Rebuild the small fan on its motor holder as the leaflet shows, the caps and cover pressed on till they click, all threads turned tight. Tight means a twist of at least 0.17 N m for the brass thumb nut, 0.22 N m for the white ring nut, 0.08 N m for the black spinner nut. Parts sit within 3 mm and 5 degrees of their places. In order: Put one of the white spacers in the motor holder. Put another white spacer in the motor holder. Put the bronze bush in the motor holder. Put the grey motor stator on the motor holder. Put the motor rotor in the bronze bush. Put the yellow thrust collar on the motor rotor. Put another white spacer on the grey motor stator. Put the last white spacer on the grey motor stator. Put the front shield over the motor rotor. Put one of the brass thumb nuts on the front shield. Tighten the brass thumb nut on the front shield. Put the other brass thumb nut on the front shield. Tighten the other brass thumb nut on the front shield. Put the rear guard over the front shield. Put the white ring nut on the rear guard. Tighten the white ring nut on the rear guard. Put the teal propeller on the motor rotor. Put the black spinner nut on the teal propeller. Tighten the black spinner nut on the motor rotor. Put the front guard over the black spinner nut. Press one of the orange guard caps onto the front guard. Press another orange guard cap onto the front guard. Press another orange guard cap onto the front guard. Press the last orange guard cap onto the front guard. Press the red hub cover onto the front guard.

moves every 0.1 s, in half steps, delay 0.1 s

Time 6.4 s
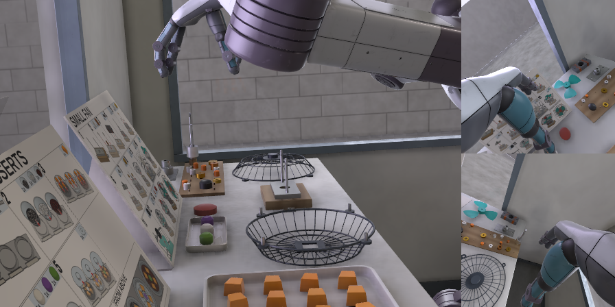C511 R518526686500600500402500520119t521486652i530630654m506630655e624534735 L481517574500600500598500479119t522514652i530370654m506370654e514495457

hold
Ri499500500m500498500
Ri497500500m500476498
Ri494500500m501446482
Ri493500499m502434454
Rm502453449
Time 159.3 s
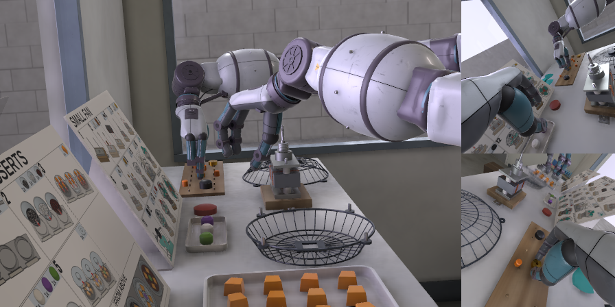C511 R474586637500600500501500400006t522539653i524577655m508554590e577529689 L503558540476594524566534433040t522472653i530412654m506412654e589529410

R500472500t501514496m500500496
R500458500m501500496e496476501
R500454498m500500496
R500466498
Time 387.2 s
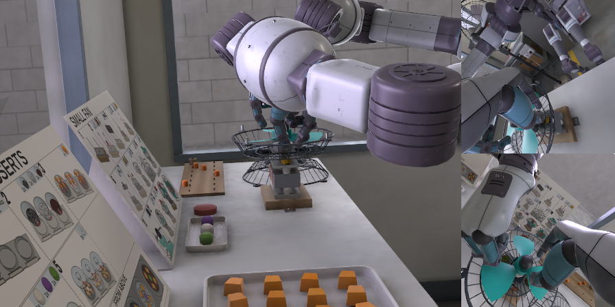C511 R520548586501600500403501477024t521527653i522588655m509555593e589498700 L528558566493594534405505468000t521456653i524428655m508446593e557528449

R518500438
R540500450t507507500
R547500480t506509499
R547500516t502503499
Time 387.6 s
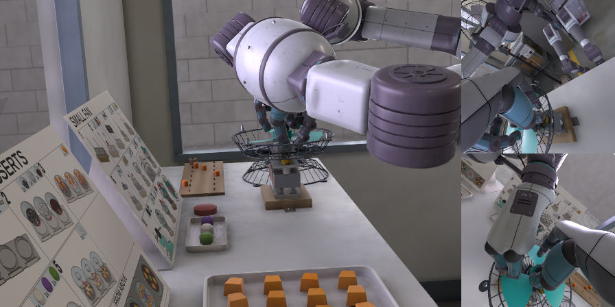C511 R526548576500600501403500477024t522528653i522589655m509555593e584496695 L528558565493594534405505468000t521456653i524428655m508446593e557528449

R533500547t499500500
R509498565t499498500e553508548
R485500553e538506534
R466500524i499490499e507500507
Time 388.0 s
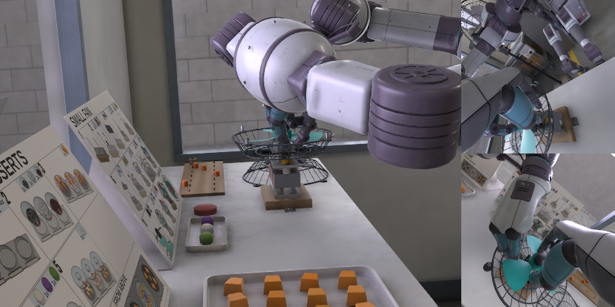C511 R528548586500600500403500476028t522527653i522596655m509555593e592498702 L528557565493594534405505468000t521456653i524428655m508446593e557528449

R470502491i500490499
R483498474i500496500
R497502480i499500500
Ri500502500
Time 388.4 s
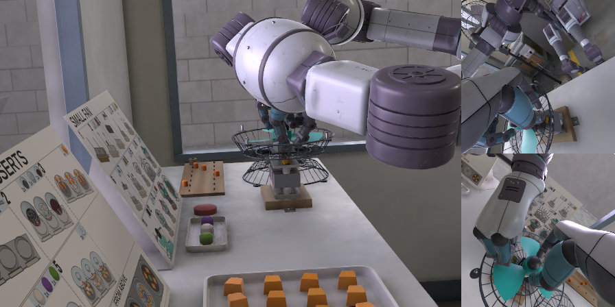C511 R525548583500600500403501477024t521527653i522587655m509555593e589498700 L528558565493594534405505468000t521456653i524428655m508446593e557529449

R500500500
hold
hold
R502500498500472500500 L500484500
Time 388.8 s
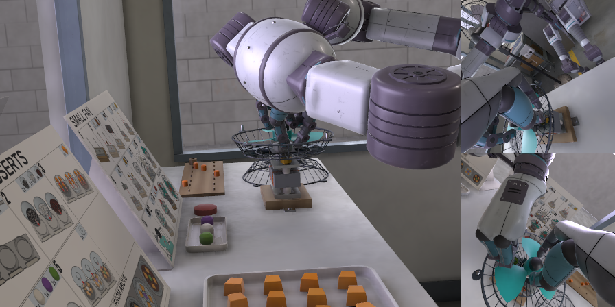C511 R525548583500600500403500477024t521527653i522589654m509555593e589498699 L528557566493594534405505468000t521456653i524428655m508446593e557529449

R502500498500444500500 L502468500500496500500e500478498
R500500502498428500500 L511468506500484500500
R500498502498432500500 L522482510498468498500
R500500500498456498500e512512512 L528494509500456498500
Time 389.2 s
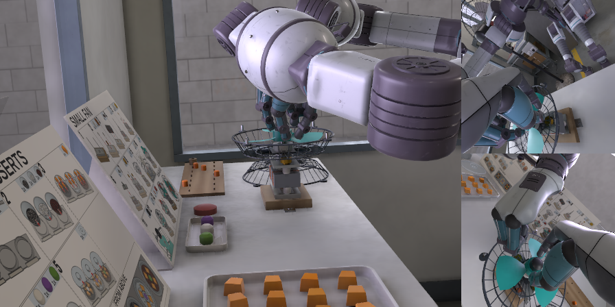C511 R525548583500600501417500444024t521527653i522589654m509555593e592501703 L529553566491594533408504461000t521456653i524428655m508446593e557526448

R498498498498480498500 L528498509502452500500
R500498498498496500500 L525504506502462500500
L519510505502474500500
L509508503502486500500
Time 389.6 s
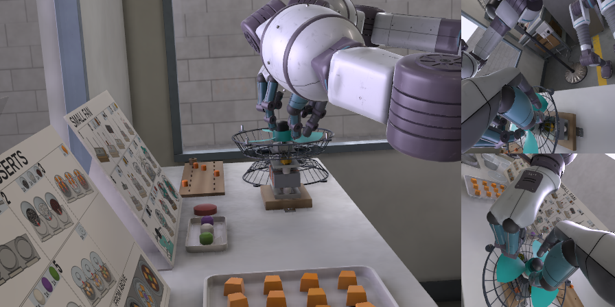C511 R525548583500600500426500433024t521527653i522589654m509555593e594502704 L534553568482594528424504436000t521456653i524428655m508446593e563525439

hold
hold
L500500500
hold
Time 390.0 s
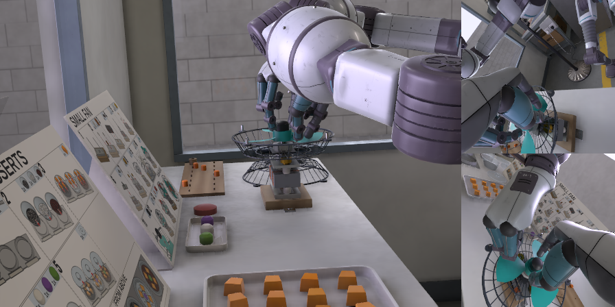C511 R525548583500600500426500433024t521527653i522589654m509555593e594502704 L534553568481594528425505434000t521456653i524428655m508446593e563525438

Rt500503500i500498500
Rt500504500i500496500
hold
Rt500503500i500496500
Rt500503500i501496500
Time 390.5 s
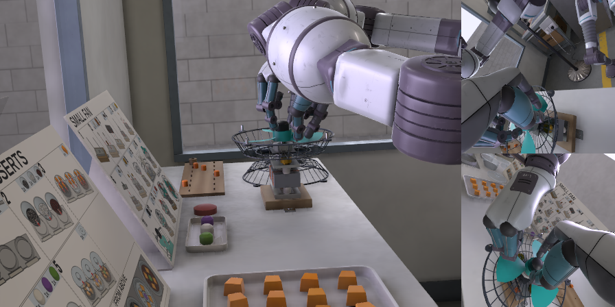C511 R525548583500600500426500433019t522531653i523585655m509555593e594502704 L534553568481594528425505434000t521456653i524428655m508446593e563525438

Ri501496500
Rt499503500i500496500
Rt499503500i499501500
Rt500499500i500499500
Rt501507499i501491498m500500498
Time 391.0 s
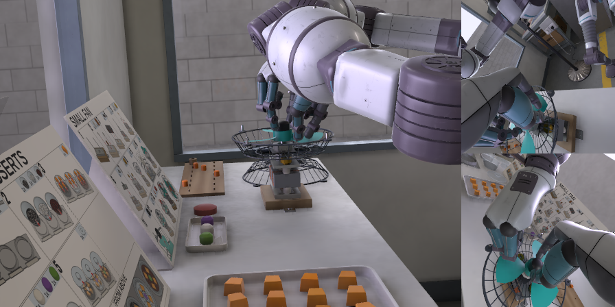C511 R525548583500600500426500433015t521533653i523583655m509555593e594502704 L534553568481594528425505434000t521456653i524428655m508446593e563525438

Rt502515496i503482495m500499496
Rt502522494i504477493
Rm500500496
R500500500t502522494i503478493m500500496
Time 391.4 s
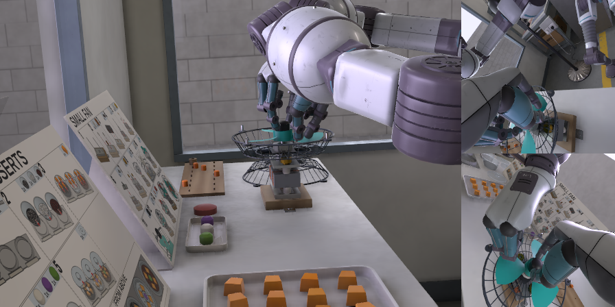C511 R525548583500600500426500433012t521535653i524580654m509554589e594502704 L534553568481594528425505434000t521456653i524428655m508446593e563525438

Rm500500496
Rm500500496
Rm500500496
R500500500500502500500
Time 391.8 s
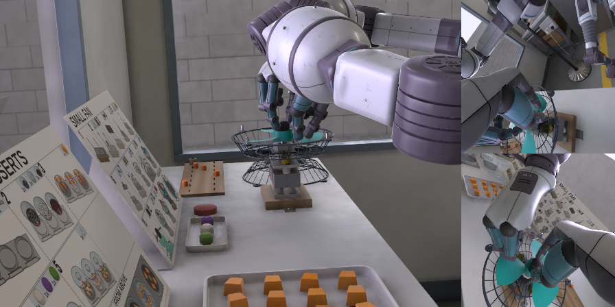C511 R525548583500600500426500433012t521535653i523580654m509554583e594502704 L534553568481594528425505434000t521456653i524428655m508446593e563525438

R500500500500514500500m500500496 L500502500
R500500500500526500500
R500500500500534500500 L500502500
R500500500500536500500t504522493m500502499 L500502500
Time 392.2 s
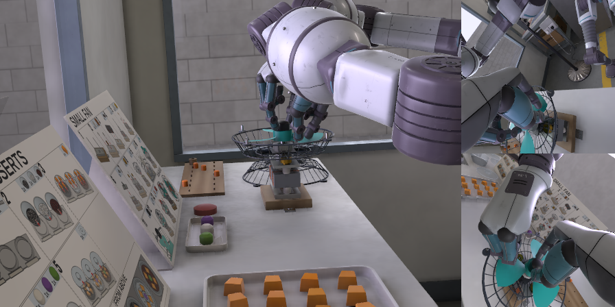C511 R525548583500600500417500445011t520535653i523580654m509554579e593501704 L534554568481594528425505434000t521456653i524428655m508446593e563525438

R500500500500536500500e490480488 L500504500
R500500500502536502500 Le501494496
R500500500502536502500 L500504500
R500500502500536502500 Li499498501
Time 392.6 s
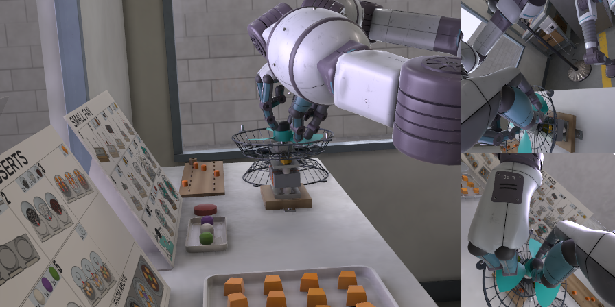C511 R525548583500600500406500467012t519536652i523580654m509556579e590498701 L534554568481594529425505434000t521456653i525430654m508446593e563524438

R500500502500536500500t507521494 L500506502
R500500502500536500500
R498500502502538500500 L500506502i499495502
R500500502502538500500 L500508502i499493502
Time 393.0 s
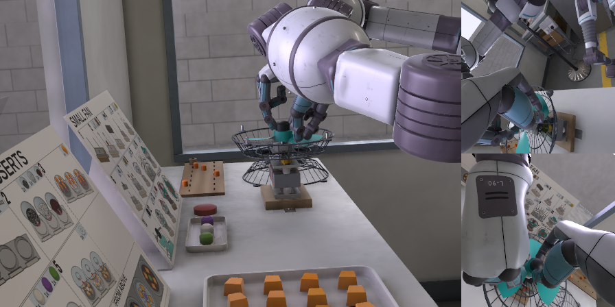C511 R525548583500600499400500491012t517536652i523580654m509556579e587496697 L534554568481594528425505434000t521456653i525433654m508446593e563525438

R500500500502538500500e472480468 Li498492502
R500502500502536502500t510521494 Li498491502
R500500502502536502500 L501510504
R501500504502536500500 Li498491502
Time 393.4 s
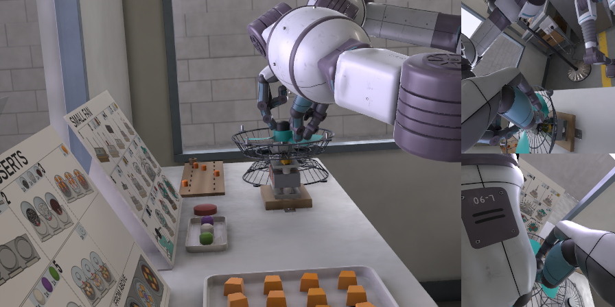C511 R525549582500600500401500515012t517536652i524579654m509556579e581494691 L534554568481594529425505434000t521456653i525432654m508446593e563524438

R501500504500524500500 L501510504i498490502
R501500504t512522494 Li498488503
R501500504502504500500
Li498487503
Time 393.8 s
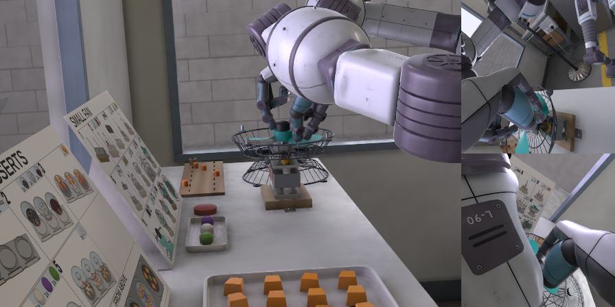C511 R525549582500600499403500525012t516535652i524579654m509556579e580493689 L534554568481594529425505434000t521456653i525432654m508446593e563524438

Li498487503
Rt514523494i502480494 Li498486503
Rt508512497i501490497
Rt499500500i500499500 Li497486503
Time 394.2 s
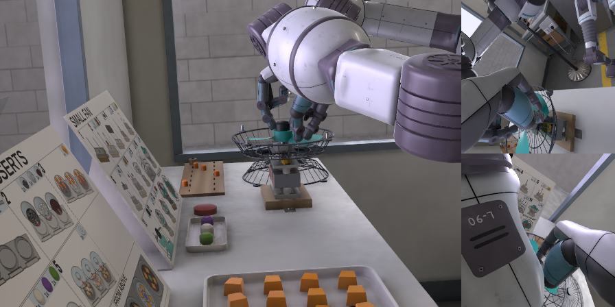C511 R525548582500600500403500525012t516535652i524580654m509556579e579493689 L534554568481594529425505434000t521456653i524430654m508446593e564524438

Rt500499500i500501500
Li498488503
Rt501499500 Li499495501
Ri500501500 Li500499500
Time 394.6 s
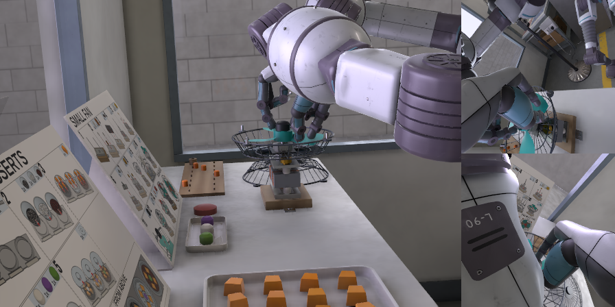C511 R525548583500600500404500526015t516534652i524582655m509556579e579493689 L535554568482594529425506434003t521456653i522418657m508446593e563525438

Rt501495500i499504500m500500501 Li500503499
Rt503496501i498506500m500499506 Li500505499
Rt504497501i499504500m500500507 Li501506499
Ri499502500m500500507 Li501507499
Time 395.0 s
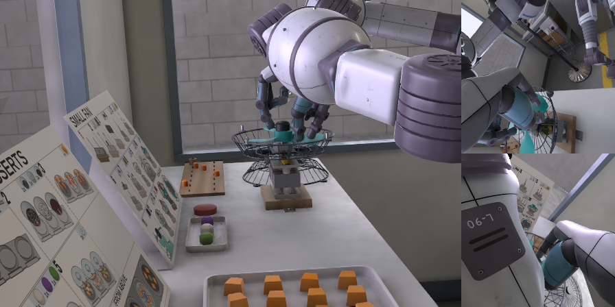C511 R525548583500600501404500526021t518529653i523586655m509555583e579493688 L535554568482594529425506434002t521456653i523420657m508446593e563525438

Rt503500500m500500507 Li501507499
Rm500499506 Li501507499
Rm499499505 L496510501
Rm499500502 Li501504499
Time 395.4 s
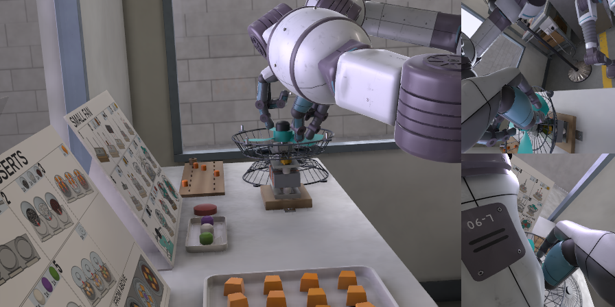C511 R525548583500600501404500526021t521529653i522587655m509555591e579493688 L535554568482594529425506434000t521456653i524428656m508446593e563525438

Rm500500501
hold
hold
R498502500 Li500499500
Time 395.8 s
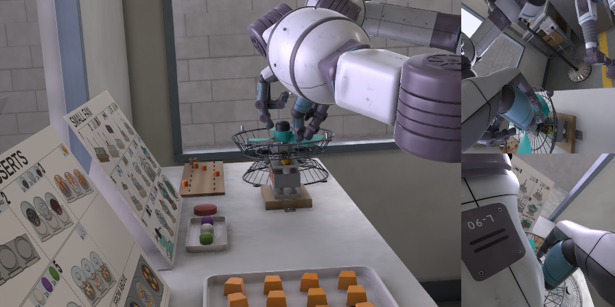C511 R525548583500600501404500526021t521529653i522587655m509555593e579493688 L535554568481594529425505434000t521456653i524431655m508446593e563525438

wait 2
R498500500500478500500e518502521 L489502496500512500500i500499500
R498498500500454500500 L483494493500524500500i500498500
R496498503498432498500e550518554 L481494493498526502500
R498500502498420498500 L487496496498522502500
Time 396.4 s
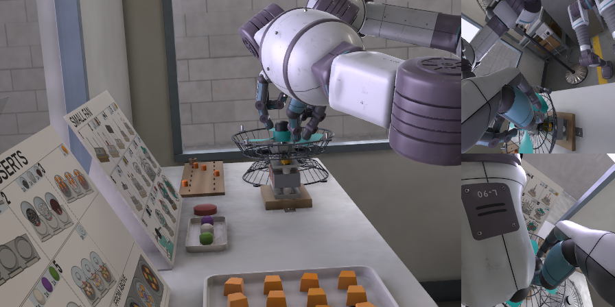C511 R525548583500600501400500507021t521529653i522587655m509555593e582493692 L533554567485594531419506442000t521456653i524429655m508446593e562526439

R500500502498414500500
R500498500498414500500e547532549 L498498498
R498500500496422501500
R498498500496438501500
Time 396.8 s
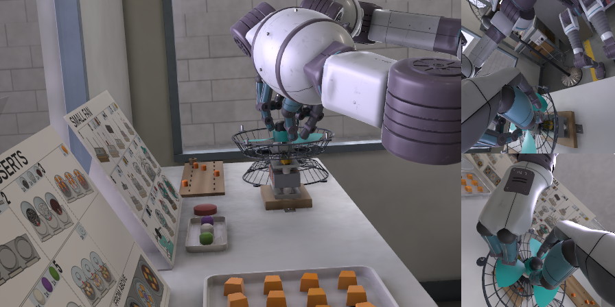C511 R525548583500600502416501446021t521529653i522587655m509555593e592500703 L532553567486594532415505448000t521456653i524428655m508446593e561525442

R500502500496462499500
R498500500
hold
hold
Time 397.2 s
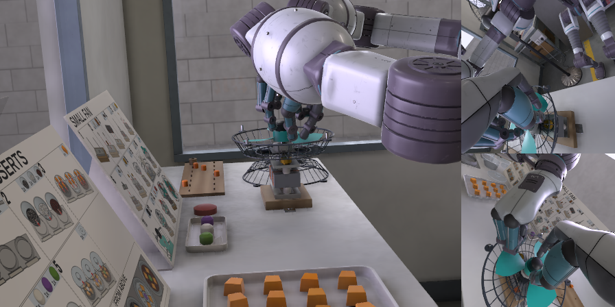C511 R525548583500600500426500433021t521529653i522587655m509555593e594502704 L532553567486594531415505448000t521456653i524428655m508446593e561526442

L500500500
hold
hold
R502500500 L498502500
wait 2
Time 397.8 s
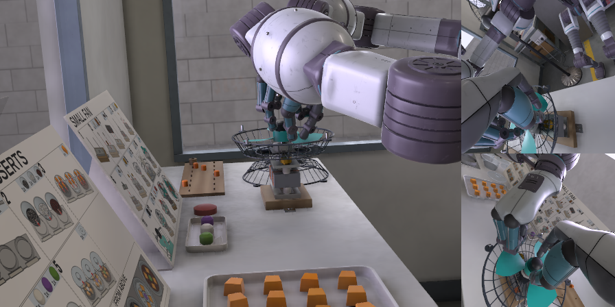C511 R525548583500600500426500433021t521529653i522587655m509555593e594502704 L531554567486594531415505448000t521456653i524428655m508446593e561526442

hold
Rt500503500i500497500
Rt500505500i500495500
Ri501495500
Rt500504500i501495500
Rt500504500i500501500
